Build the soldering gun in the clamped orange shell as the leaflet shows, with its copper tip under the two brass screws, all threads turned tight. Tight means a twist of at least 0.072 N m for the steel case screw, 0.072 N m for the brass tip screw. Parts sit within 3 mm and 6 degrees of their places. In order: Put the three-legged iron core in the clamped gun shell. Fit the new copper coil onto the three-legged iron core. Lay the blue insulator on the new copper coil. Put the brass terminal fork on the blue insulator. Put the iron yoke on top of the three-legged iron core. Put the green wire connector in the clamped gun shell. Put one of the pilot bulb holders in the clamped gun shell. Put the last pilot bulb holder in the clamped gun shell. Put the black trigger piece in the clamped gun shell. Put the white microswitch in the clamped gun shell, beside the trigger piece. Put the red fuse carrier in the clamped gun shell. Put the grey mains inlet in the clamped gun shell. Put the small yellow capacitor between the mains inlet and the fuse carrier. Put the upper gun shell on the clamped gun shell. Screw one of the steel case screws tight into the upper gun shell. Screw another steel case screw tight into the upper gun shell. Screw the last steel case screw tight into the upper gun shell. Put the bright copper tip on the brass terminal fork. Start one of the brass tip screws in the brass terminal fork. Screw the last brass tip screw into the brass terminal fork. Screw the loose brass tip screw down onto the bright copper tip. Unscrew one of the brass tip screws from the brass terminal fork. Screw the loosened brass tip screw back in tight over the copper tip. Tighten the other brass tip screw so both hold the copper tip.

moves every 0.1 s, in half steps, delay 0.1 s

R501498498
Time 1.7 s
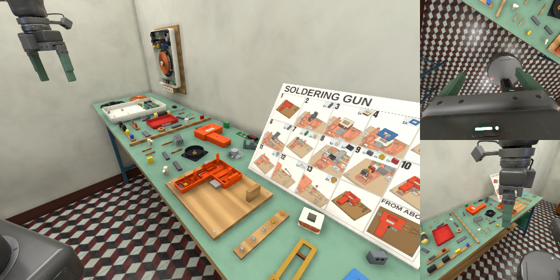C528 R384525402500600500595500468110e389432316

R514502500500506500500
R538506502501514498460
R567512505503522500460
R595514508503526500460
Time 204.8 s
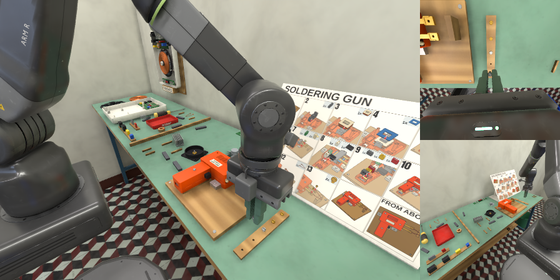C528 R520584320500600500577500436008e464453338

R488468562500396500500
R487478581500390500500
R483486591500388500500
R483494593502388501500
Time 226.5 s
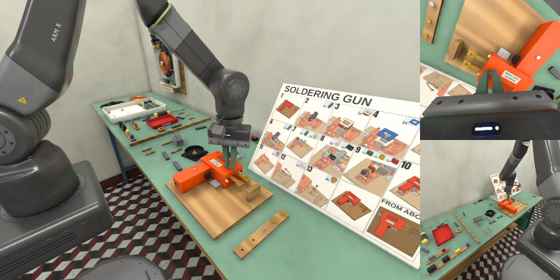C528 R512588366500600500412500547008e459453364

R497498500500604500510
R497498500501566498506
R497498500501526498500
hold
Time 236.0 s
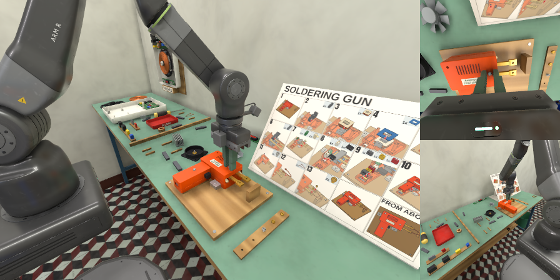C528 R512588366500600500574500433014e459453364

R497498500500436500500
R497498500500482500500
R497498500500514500500
R497498500500536500500
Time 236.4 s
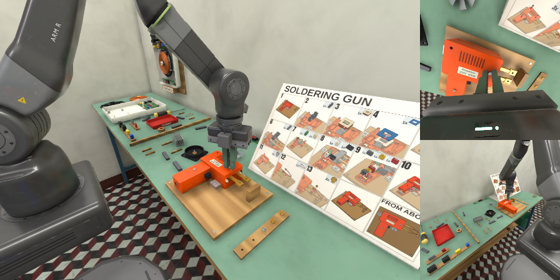C528 R512588366500600500588500452008e459453364

R497498500500566500500
R497498500500592500500
R497498500500604500500
R497498500501606498500
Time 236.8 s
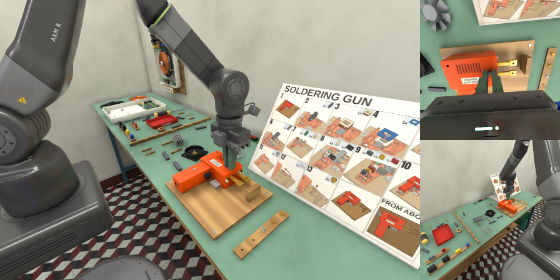C528 R512588366500600500545500410008e459453364

R498498499500606500500
R498498499500608500500
R498498499500608500500
R498498499500606500500
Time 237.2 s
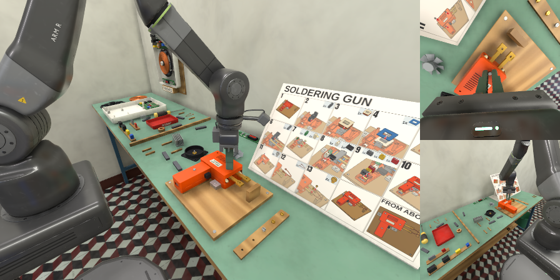C528 R512588366500600500468500405008e459453364

R498498499500606500500
R498498499498608499500
R498498499498608499500
R498498499500606500500
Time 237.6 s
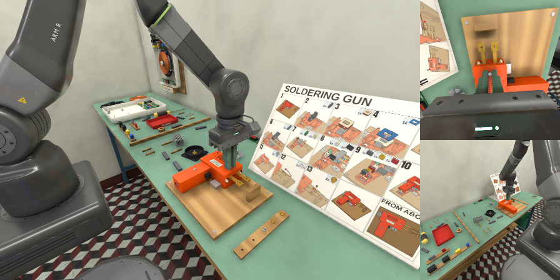C528 R512588366500600500410500455008e459453364

R498498499500606500500
R497498500500608500500
R497500500500608500500
R497500500500608500500
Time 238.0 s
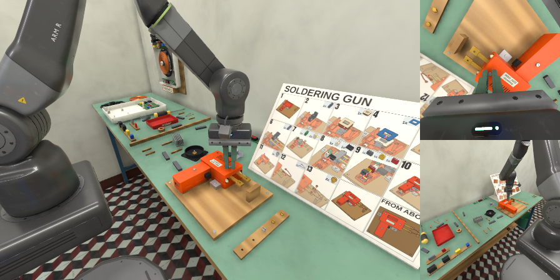C528 R512588366500600500405500531008e459453364

R497500500500608500500
R497498500500600500510
R498498499500564500506
R498500499500526500500
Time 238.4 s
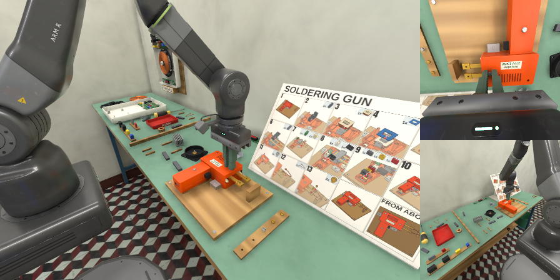C528 R512588366499600500444499583008e459453363

hold
R497502500
R497502500
hold
hold
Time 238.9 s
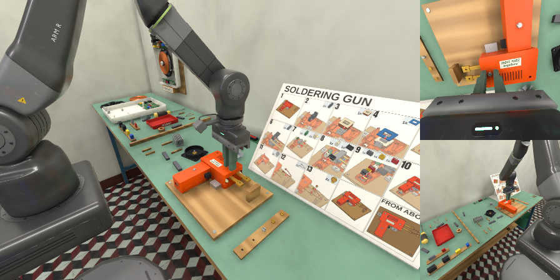C528 R512588366500600500447500585014e459453364

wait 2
R497492500
R497482498500494500505
R501474488500472500500
R506474477501444498500
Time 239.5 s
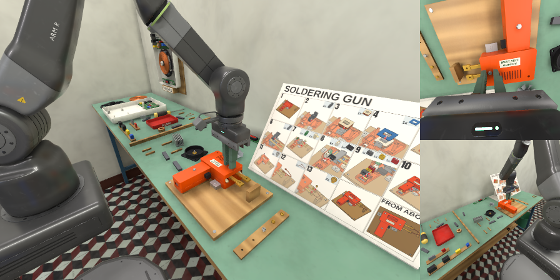C528 R512585365499600500440500580014e458451362

R513480460500418500500
R518484447500402500500
R521488434500396500500
R520492429500394500500
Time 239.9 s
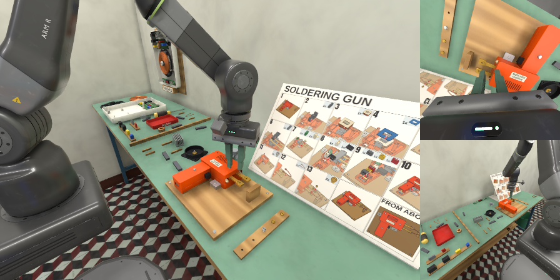C528 R516582355499600500403499525019e458450356

R522496427500394500500
R523500428500394500500
R522504430500394500500
R521508432498394499500
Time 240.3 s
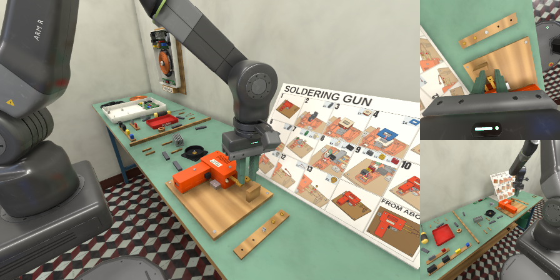C528 R521582340499600500413499450019e462452348

R520514436500394497500
R519522442500394500500
R513530453500396500500
R511536464500396500500
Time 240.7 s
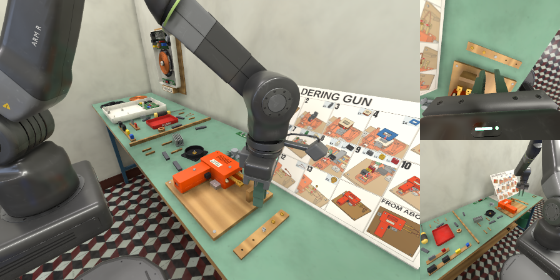C528 R526587327499600500473500404019e468457342

R506538475498394499500
R503538485498396499500
R499530494500408500500
R498520499500426500500
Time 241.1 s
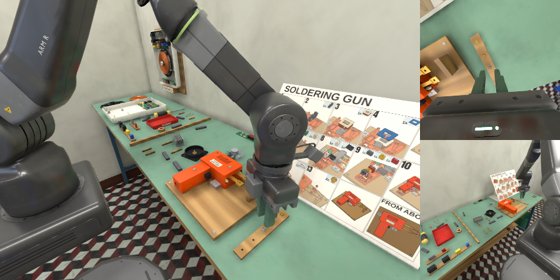C528 R527595324499600500544500410019e474462340

R498508499501458498500
hold
R497500500500498500500
hold
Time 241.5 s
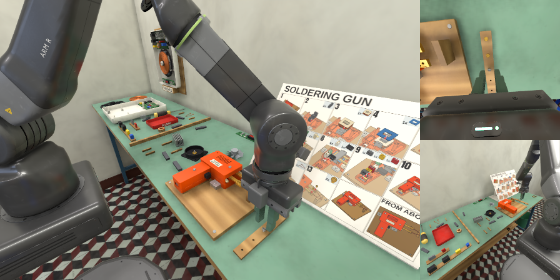C528 R527596323500600500561500420019e474463340

hold
R497504500
R497512500
R497520500
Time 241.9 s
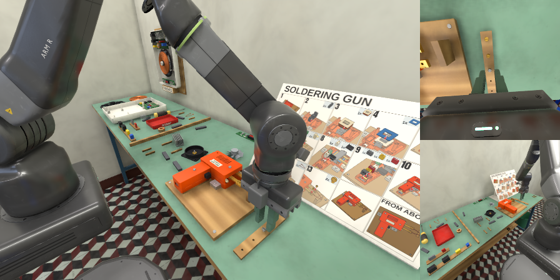C528 R527598324500600500561500421019e475464340

R497520500
R497516500
R497512500
R497506500
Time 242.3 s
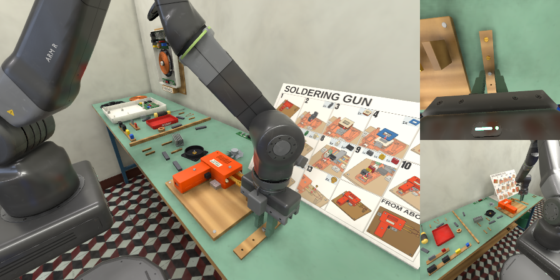C528 R527602324500600500561500420019e478466340

hold
hold
R497498500498502499481
hold
R497498500500500500500
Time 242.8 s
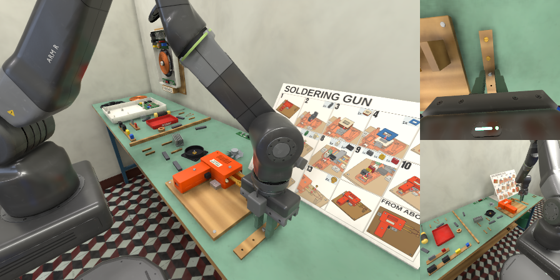C528 R527602324500600500560500420019e478466340

hold
hold
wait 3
R500488500
R500478500
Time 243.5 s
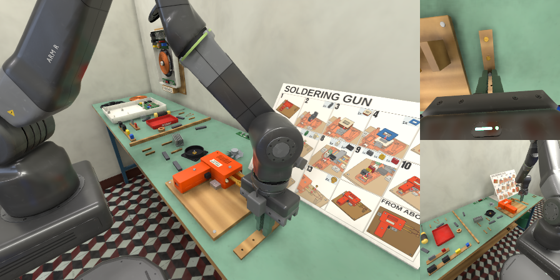C528 R527602324500600500560500420008e477466340

R497466500
R497458500
R497446500
R496440502500496500500
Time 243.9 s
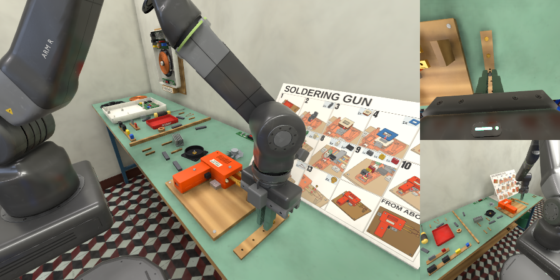C528 R527594324500600500560500420008e473461340

R493442510500472500500
R490448525500442500500
R482458551500418500500
R473468574500404500500
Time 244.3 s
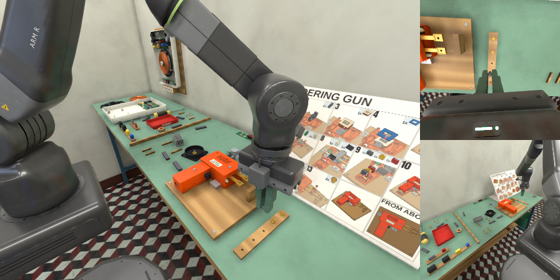C528 R526583327500600500580500440008e465454343

R464480590500398500500
R461488597500396500500
R462494600500396500500
R463498601502396501500
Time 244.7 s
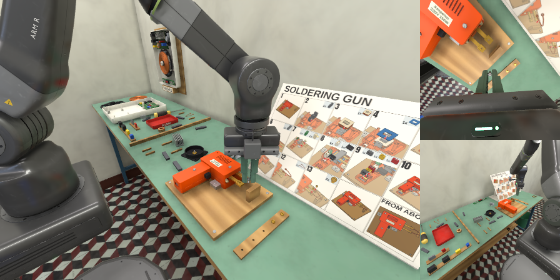C528 R519579346500600499599500512008e458450353

R462500600502396501500
R462500600503396500500
R460500599503396500500
R464502597500396500500
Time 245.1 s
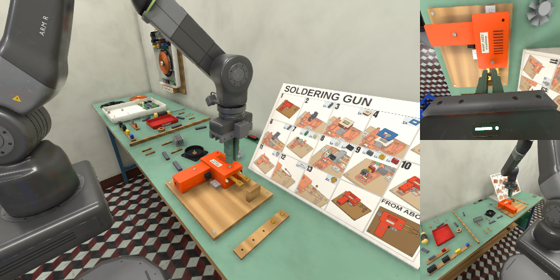C528 R511579368500600500563500577008e452448364

R466506586500396500500
R470512574502398501500
R479516551502410501500
R488518528501426498500
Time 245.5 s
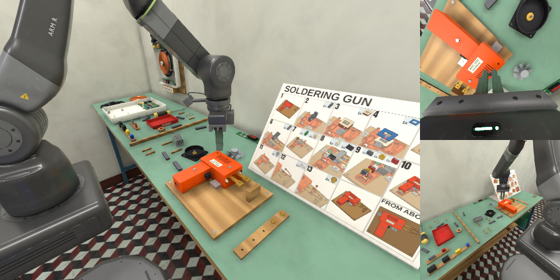C528 R504581385500600500493500600008e450449372

R495512511501458498500
R496504502500486500500
hold
hold
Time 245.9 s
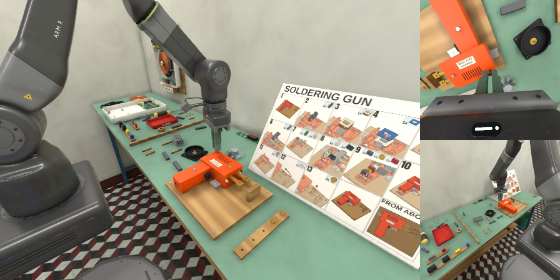C528 R503584388500600500467500595008e450450374

R501500498
R503504500
R503512500
R500516500
R498516499
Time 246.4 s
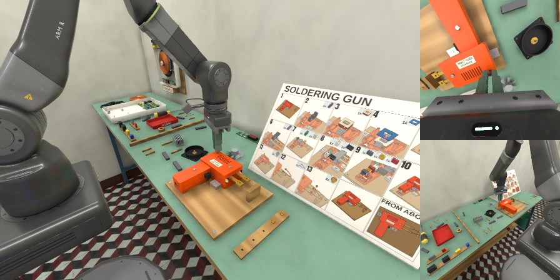C528 R504586388500600500468500595008e452452374

R497510498
R497512498
hold
R498510499
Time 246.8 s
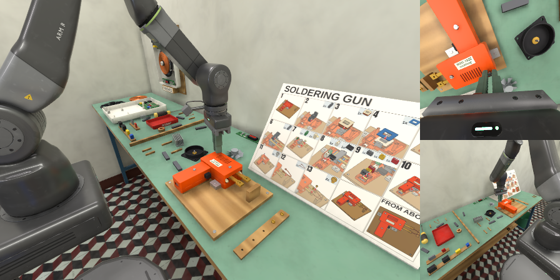C528 R503586388500600500468500595008e452452375

hold
hold
R500506500
R500504503
R500502503
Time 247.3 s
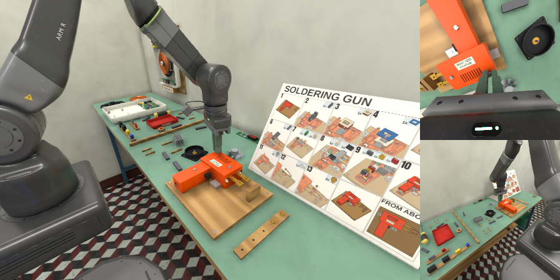C528 R503586388500600500468500595008e452452375

R499502502
R496502499
R495502497
R496502495502500501500
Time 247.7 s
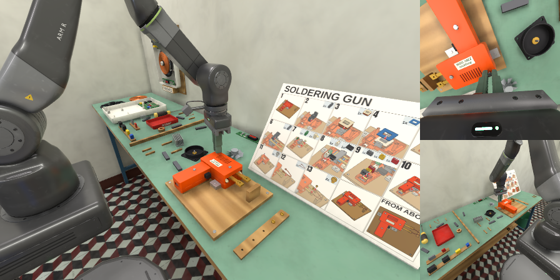C528 R503586388500600500468500595008e452452375

R499502494
R502500497
R504498498
R504498501
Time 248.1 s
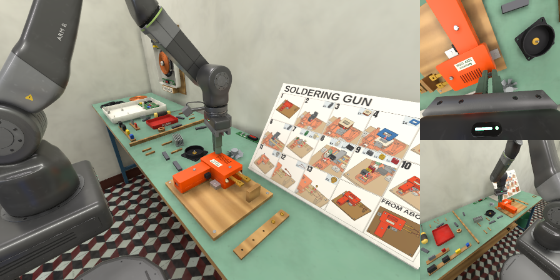C528 R503587387499600501467499595008e453452374

R504500501
R502502501
R498504499
R498504499
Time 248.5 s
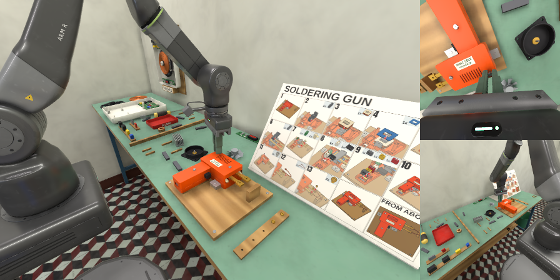C528 R504587388499600500468499595008e453452375

hold
hold
hold
hold
R500498497498506499500
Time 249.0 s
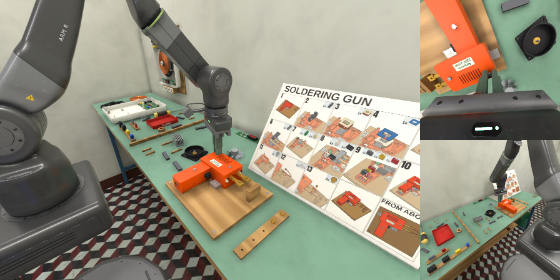C528 R503588388500600501468499595008e453453375

R500500497498518499500
R500500497500536500500
R500500497500568500500
R500500497500596500500
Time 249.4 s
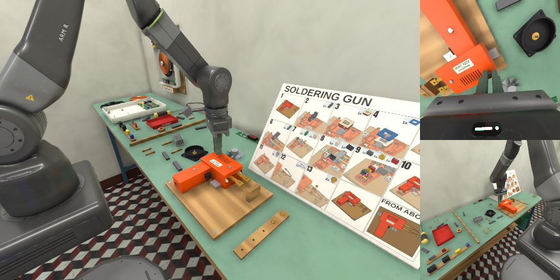C528 R503588388500600500487499599008e453453375

R500500497498608499500
R500500497498610499500
R500500497500612500500
R500498497500612500500
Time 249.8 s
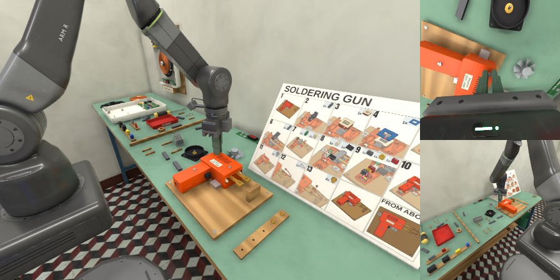C528 R503588387500600500560500580008e453453375

R500498497500612500500
R500498497500612500500
R500498497498612499500
R498498499500612500500
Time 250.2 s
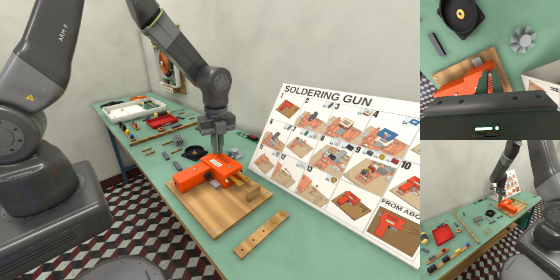C528 R503588387500600500599500511008e453452375

R498498499500612500500
R498498499500612500500
R498498499500612500500
R498498499500612500500
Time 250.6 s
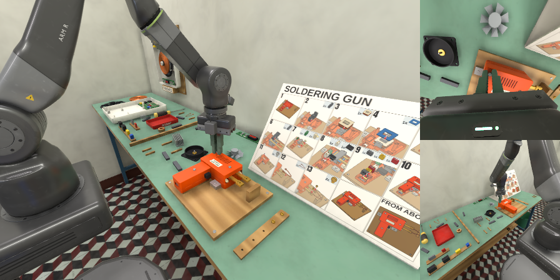C528 R503588387500600500576500435008e453452375

R498498499500610500500
R498498499500610500500
R498498499500610500500
R498498499500612500500
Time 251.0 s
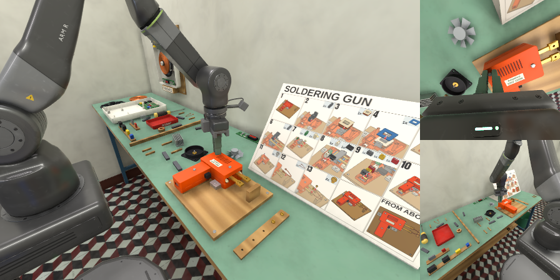C528 R503588388500600500505500400008e453452375

R498498499500612500500
R500498497500612500500
R500498497500610500500
R500498497500610500500
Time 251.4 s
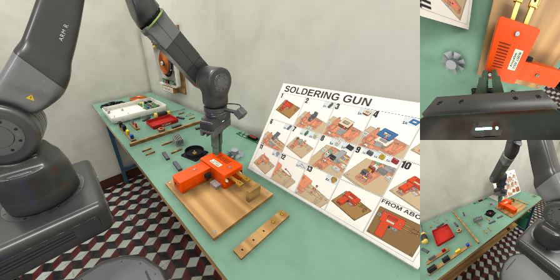C528 R503588388500600500431500428008e453452375

R500498497500612500500
R500498497500612500500
R500498497500610500500
R500498497500610500500
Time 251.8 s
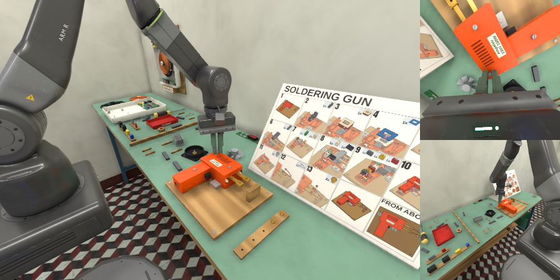C528 R503588388500600500400500501008e453452375

R500498497500612500500
R500498497500604500500
R500498497500566500500
hold
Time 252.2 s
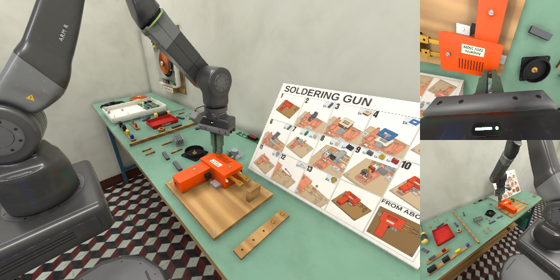C528 R503588388500600500428500569008e453453375

R500498497500504500500
hold
R500498497500500500510
R500498497500500500506
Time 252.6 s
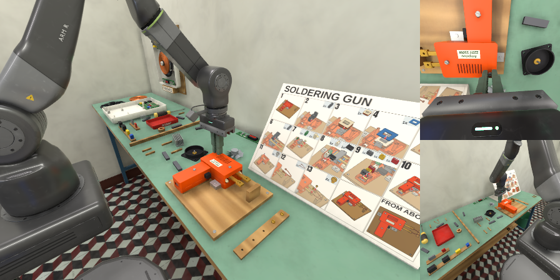C528 R503588388500600500432500573008e453453375

hold
R500498497500498500500
R498500499
hold
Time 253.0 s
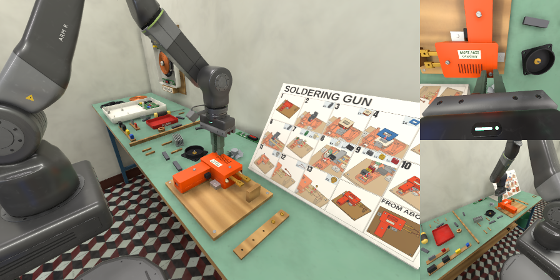C528 R504588387500600500431500573014e453453375

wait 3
R496498499
R496496499500492500500
R496496499500456500500
R497498500500418500500
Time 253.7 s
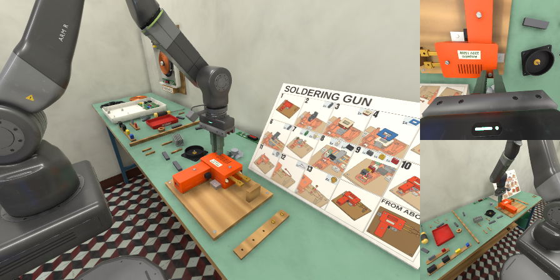C528 R503588387500600500427500568014e453452375

R498500499500398500500
R498500499500394500500
R498498499500394500500
R498498499500394500500
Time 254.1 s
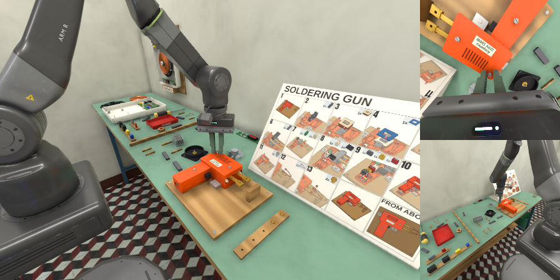C528 R503588387500600500400500502014e453452375

R498498499500394500500
R498498499500394500500
R500498500500394500500
R500498500500394500500
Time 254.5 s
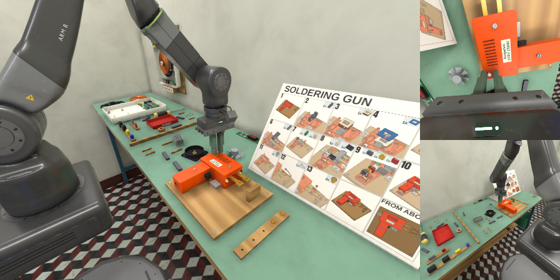C528 R503588387500600499428500431014e453452375

R498500499500394500500
R498500499500392500500
R498498499500392500500
R497498500500394500500
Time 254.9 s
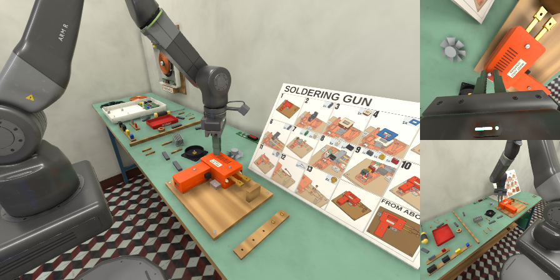C528 R503588387500600500498500400014e453452375

R497498500500394500500
R500500500500394500500
R500498500500394500500
R498498499500394500500
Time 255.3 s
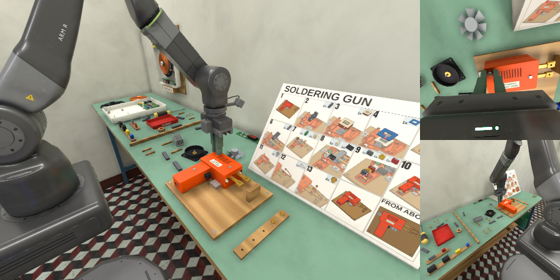C528 R503588388500600500569500428014e453452375

R498498499500394500500
R498500499500394500500
R498500499500394500500
R498498499500394500500
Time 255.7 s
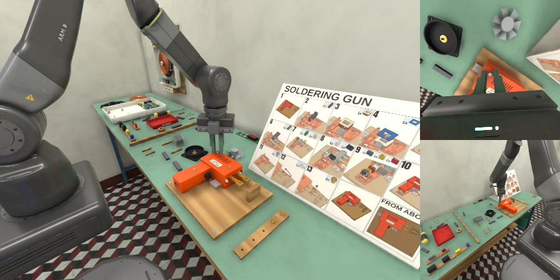C528 R503588387500600500600500497014e453452375

R498498499500394500500
R497498500500394500500
R497500500500394500500
R498498499501392498500
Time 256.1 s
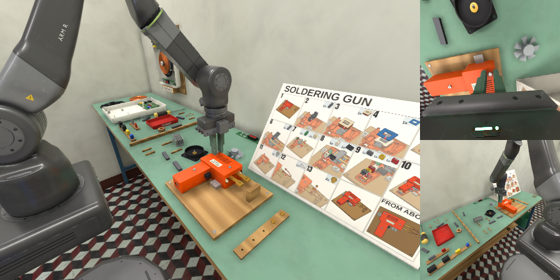C528 R503588388500600500573500568014e453452375

R498498499501392498500
R498498499500394500500
R499498502500394500500
R500498500500402500486
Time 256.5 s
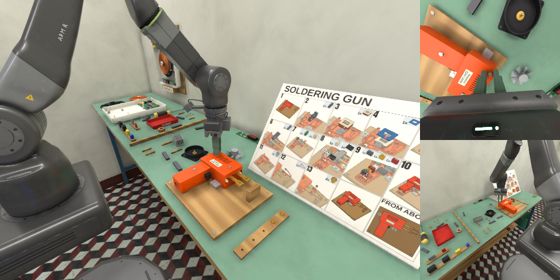C528 R503588387500600500504500600014e453452375

R498498499500440500500
R498500499500482500500
R498500499500514500500
R498498499500536500500
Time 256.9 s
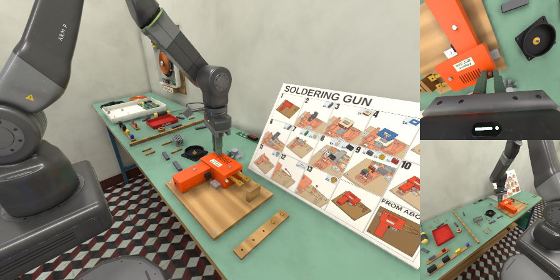C528 R503588388500600500469500595009e453452375

R498498499500566500500
R498498499500594500500
R498498499500608500500
R498498499498610499500
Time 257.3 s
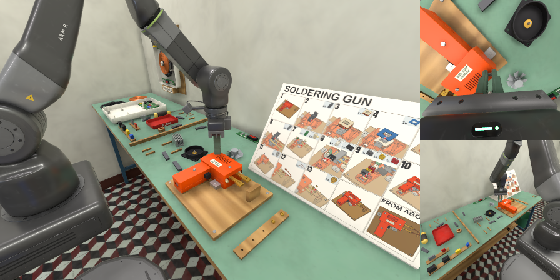C528 R503588388500600501523500597008e453452375

R498498499498612499500
R498498499500612500500
R498498499500610500500
R497498498500610500500
